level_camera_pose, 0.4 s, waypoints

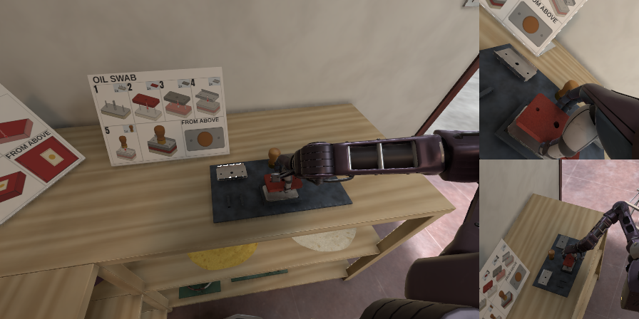R 122 461 363, -1 100 0, -15 0 99, 51, tips 13 5 105, 20 69 105, 6 69 105, -8 36 47, -18 35 43. Camera 541, 0 72 69, 100 0 0
R530615341499600500485500599051t500500500i500500500m500500500r500500500l500500500

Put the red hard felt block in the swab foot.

R530618341497600500485500599036t500516499i499493500m500492498
